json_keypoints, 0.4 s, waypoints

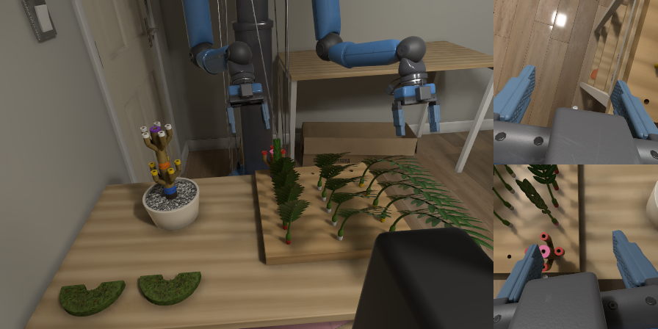R 514 -94 891, 66 4 -75, 7 -100 1, 86. L 554 383 855, 50 2 -87, 3 -100 0, 94. Base. Camera 1266 -165 1264, -84 6 -55, 11 99 -6
{"right": {"points": [433.9, -98.2, 980.9, 509.9, -41.1, 890.6, 517.2, -146.4, 892.0]}, "left": {"points": [494.4, 380.6, 959.5, 555.9, 326.0, 855.2, 552.0, 439.9, 855.5]}, "base": [0.0, 0.0, 0.000]}

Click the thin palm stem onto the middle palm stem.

{"right": {"points": [406.5, -23.7, 932.0, 493.0, 24.0, 845.8, 487.0, -81.5, 846.2]}, "left": {"points": [494.3, 380.7, 959.6, 555.8, 326.1, 855.4, 551.9, 440.0, 855.6]}, "base": [0.2, 0.0, 0.000]}
